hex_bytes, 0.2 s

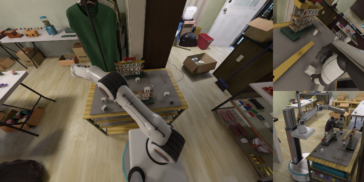R -278 681 550, 2 100 -2, 96 -2 27, 65, tips 21 23 177, 33 110 178, 9 110 178, -14 57 93, -30 56 84. Base. Head -6 53. Camera 798, 0 80 60, 100 0 0

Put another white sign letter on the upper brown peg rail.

7FD7F881A8008017EE859800800800800800800800800800800800800800800800800800800800800
